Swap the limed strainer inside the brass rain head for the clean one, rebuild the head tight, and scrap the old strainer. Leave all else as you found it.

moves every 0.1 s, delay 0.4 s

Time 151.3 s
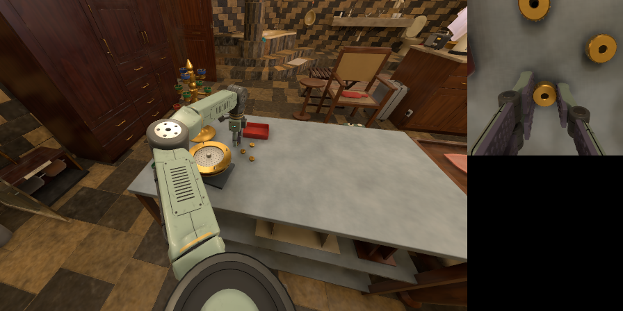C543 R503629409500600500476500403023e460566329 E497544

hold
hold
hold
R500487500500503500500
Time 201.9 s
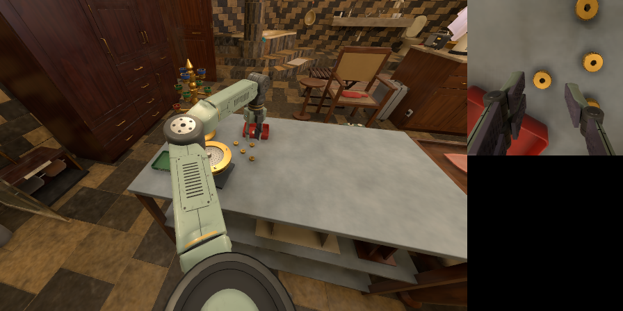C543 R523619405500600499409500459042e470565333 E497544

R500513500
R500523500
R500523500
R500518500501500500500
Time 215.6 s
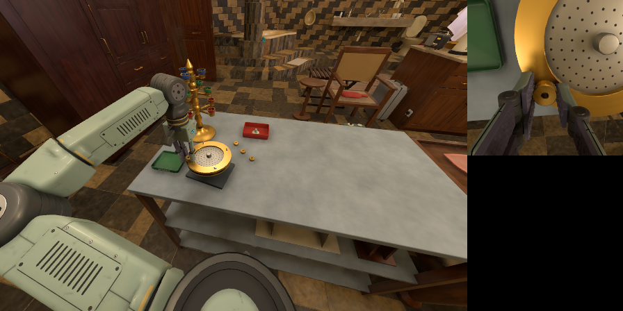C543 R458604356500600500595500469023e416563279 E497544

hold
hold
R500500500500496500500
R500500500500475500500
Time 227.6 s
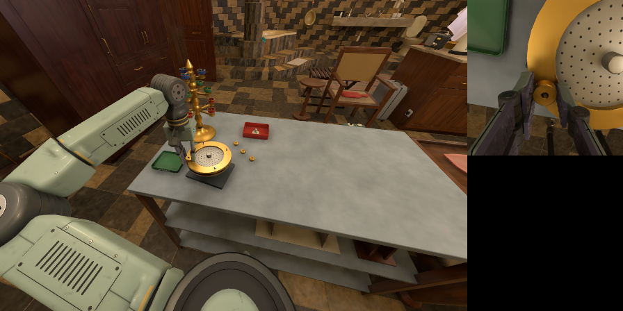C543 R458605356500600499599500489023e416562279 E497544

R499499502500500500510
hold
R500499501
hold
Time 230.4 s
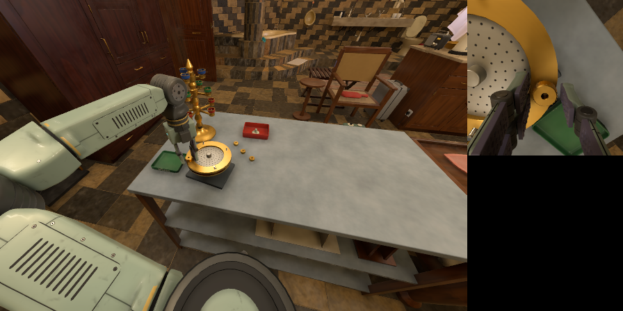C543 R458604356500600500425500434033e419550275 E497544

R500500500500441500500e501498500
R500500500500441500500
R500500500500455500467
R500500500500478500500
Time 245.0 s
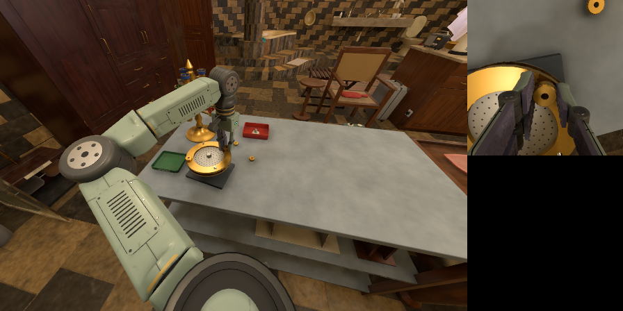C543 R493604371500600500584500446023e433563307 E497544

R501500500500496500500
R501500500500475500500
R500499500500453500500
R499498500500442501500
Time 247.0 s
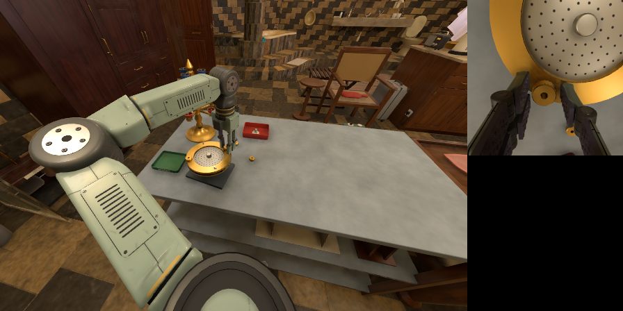C543 R493604372500600500414500552033e434551303 E497544

R500500500500440500500e500502501
R500500500500441500500e500501501
R500500500500444500467e500499500
R500500499500467500500
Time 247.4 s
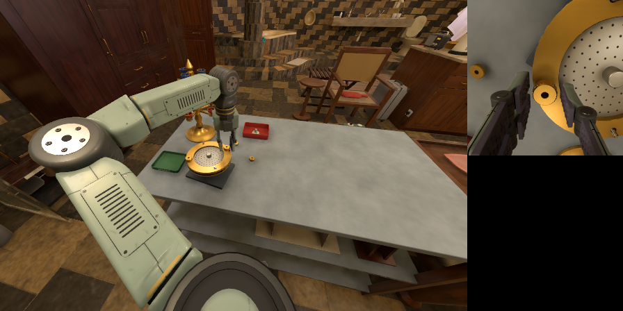C543 R493604372500600500406500466033e434550303 E497544

R500500500500489500500
hold
R500500500
hold
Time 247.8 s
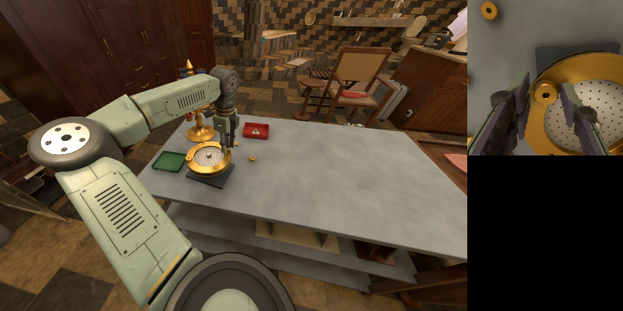C543 R493604371500600500462500408033e434550303 E497544

hold
hold
hold
hold
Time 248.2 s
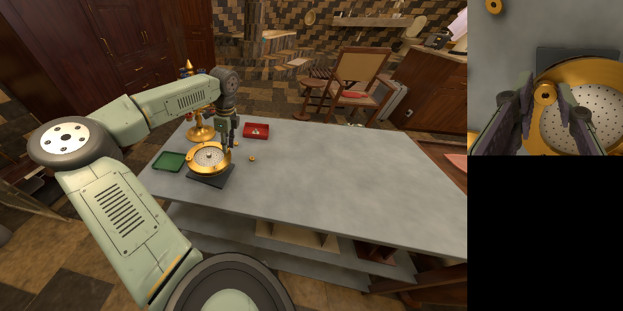C543 R493604371500600500466500406024e434550303 E497544

R500500501500504500500
R500500501500525500500
R500500501500547500500
R500500501500557500500e497519506
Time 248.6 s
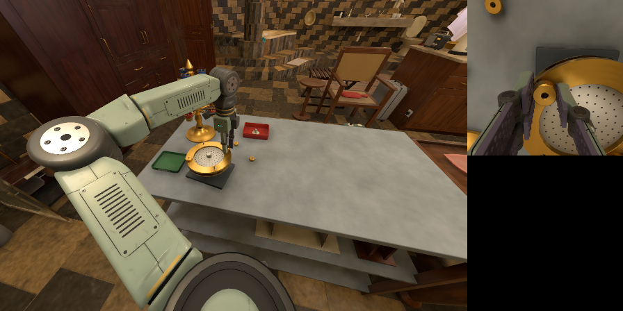C543 R493604371500600500466500406023e434550303 E497544

R500500501500559500500
R500500501500559499500
R500500500500560499500
R500500500500559500500e499503500
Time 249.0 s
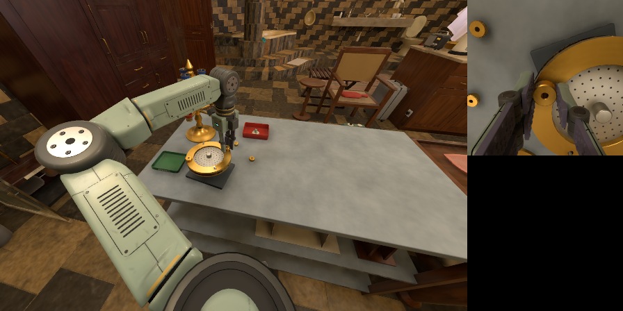C543 R493604371500600500426500433023e434552304 E497544

R500500500500558500500e500500500
R500500500500559499500
R500499500500560500500e500500500
R500499500500559500500e500495498
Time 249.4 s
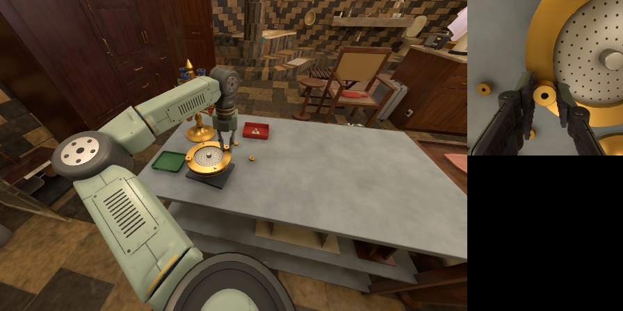C543 R493604371500600500401500515023e433559306 E497544

R499499500500559500500
R499499500500560500500e500499500
R499499500500559500500e500497499
R499499500500559500500
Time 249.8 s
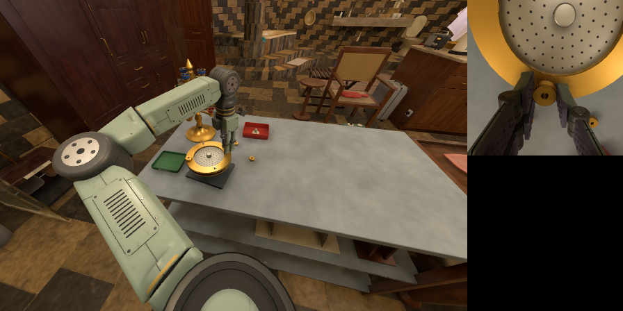C543 R493604371500600500450500587023e433560306 E497544

R499499501500559500500e501497500
R499499501500559500500
R499499501500559501500e501502502
R499499501500558501500e501495499
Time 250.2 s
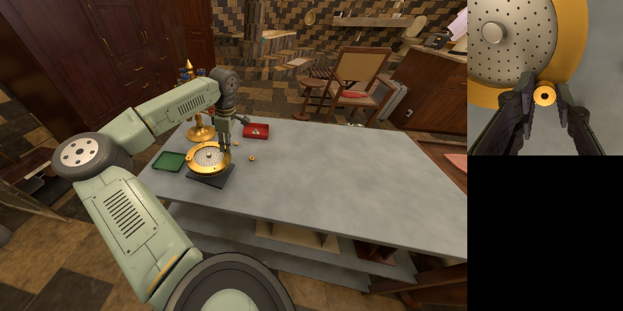C543 R493604371500600500537500593023e433560306 E497544

R499499501500558500500e501495499
R499499501501560500500
R499499501501555500500
R499499501500535500500
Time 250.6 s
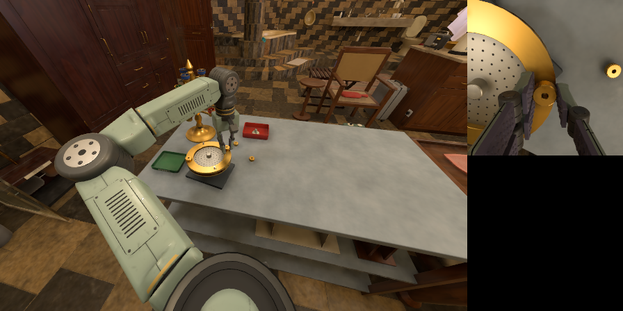C543 R493604371500600499596500529022e433561307 E497544

hold
hold
hold
R499499501501500500510
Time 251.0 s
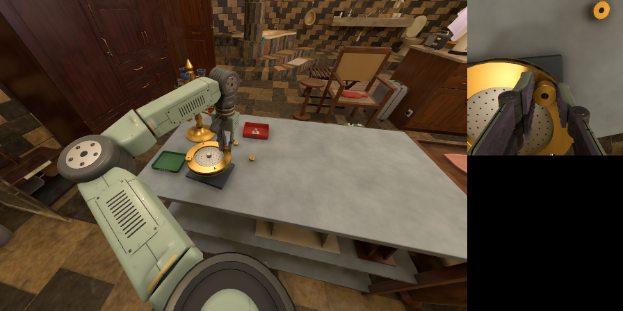C543 R493604371500600500586500449022e433562307 E497544

hold
hold
hold
R501500500
hold
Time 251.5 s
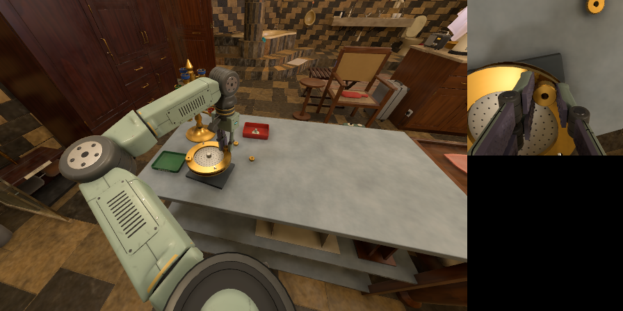C543 R493604371500600500584500445023e433563307 E497544

R500500500500486500500
R500500500500462500500
R500500500500446500500
R500501500500441500500
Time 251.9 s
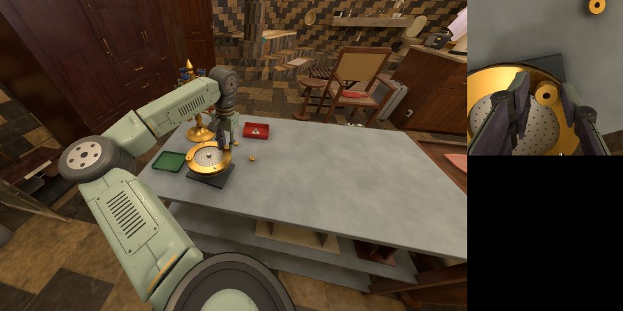C543 R493604371500600500584500446033e433563307 E497544

R500501500500441500500
R500500500500442500500
R500499500500441500500
R500500500500441500500e503482494
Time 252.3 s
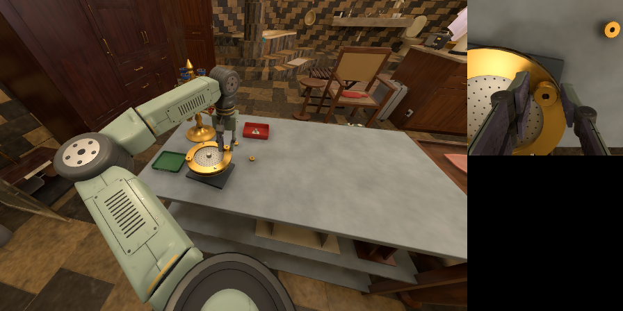C543 R493604371500600500600500490033e433560306 E497544

R500500500500440500500
R500500500500442500500e500497498
R500500500500442500500
R500500500500441500500e498503500
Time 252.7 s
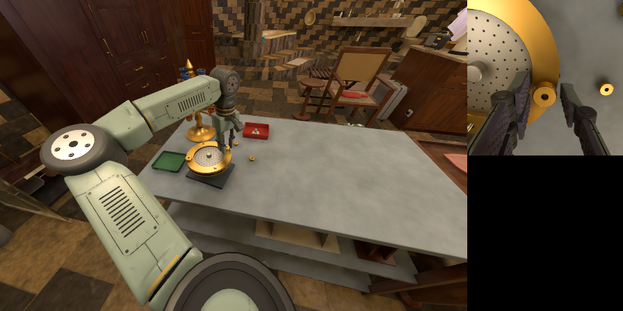C543 R493604371500600500570500572033e434554305 E497544

R500499500501440500500
R500500500501442500500e499502500
R500500500500440500500e499502500
R500501500500441500500e500500500
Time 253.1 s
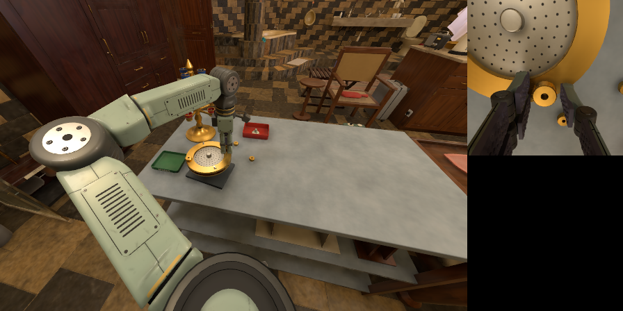C543 R493604371500600499488501599033e435549303 E497544

R500500500500440500500e500501500
R500500500500440500500
R500500500500442500500e500500500
R500499500500442500500e499503501
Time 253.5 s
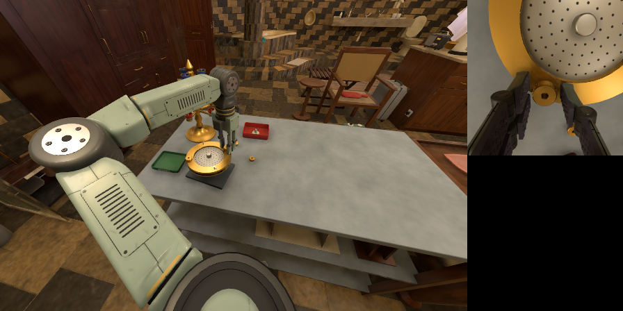C543 R493604371500600500415500552033e434550303 E497544

R500500500500441500500e499506502
R499500500500441500500
R500500500500455500467e502493498
R500500500500479500500
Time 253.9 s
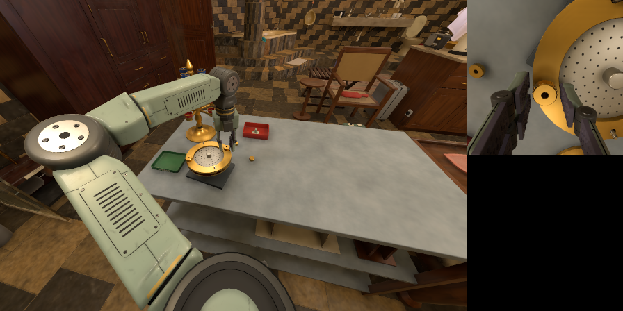C543 R493604371500600500406500465033e434549303 E497544

hold
hold
hold
hold
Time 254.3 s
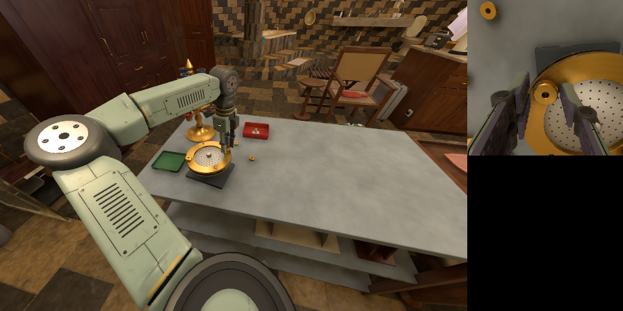C543 R493604371500600500461500408031e435549303 E497544

hold
hold
R500500501500514500500
R500500501500538500500
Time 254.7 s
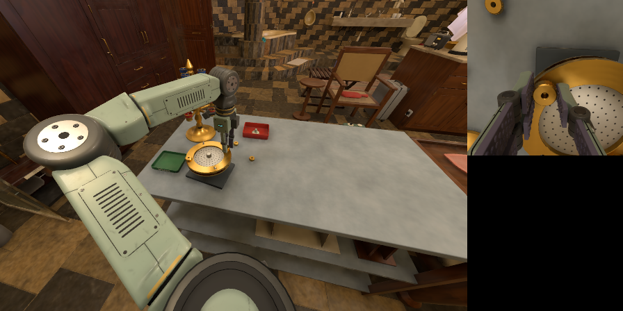C543 R493604371500600500466500406023e435549303 E497544

R500500501500554500500
R500500501500559500500
R500500501500559500500
R500500500500561500500
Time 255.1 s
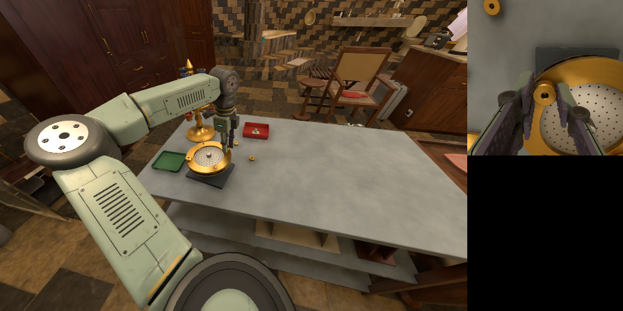C543 R493604371500600500459500409023e434549303 E497544

R500500500500559500500
R500500500500559500500
R500500500500560500500e499502500
R500500500500559500500
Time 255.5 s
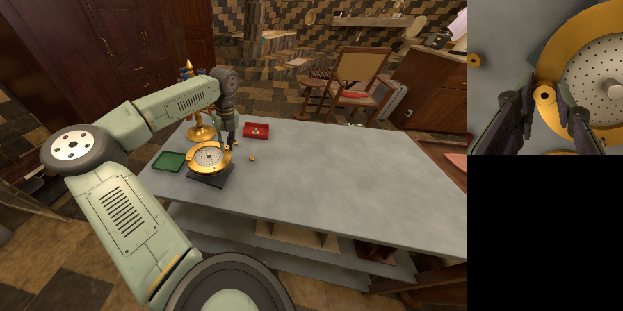C543 R493604371500600500404500471023e433556305 E497544

R500500500500559500500e500505502
R499500500500560500500e500497499
R499500500500559500500
R499500500500558500500e500501500
